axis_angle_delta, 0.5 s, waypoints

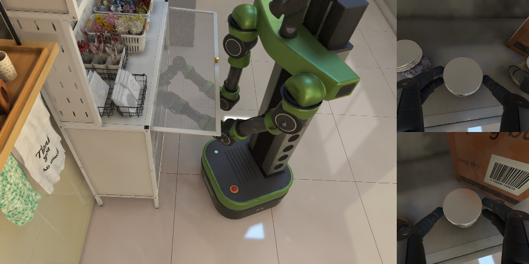R 442 -542 525, 63 -39 -67, -53 -85 0, 70, tips 0 -44 145, 12 43 147, -12 43 147. L 498 -403 524, 64 -39 -67, -52 -85 0, 69, tips 0 43 145, 12 -42 146, -12 -43 146. Camera 696 745 1798, -26 -55 -80, -93 35 6

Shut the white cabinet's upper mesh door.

right position: -2.2 1.3 0.8; rotation: -0.59 -0.80 0.00 1.4; gripper: 7.1; thumb: 0.0 -0.1 0.0; index: 0.0 0.1 0.0; middle: 0.0 0.1 0.0
left position: -2.3 1.3 0.8; rotation: -0.60 -0.80 0.00 1.3; gripper: 7.0; thumb: 0.0 0.1 0.0; index: 0.0 -0.1 0.0; middle: 0.0 -0.1 0.0
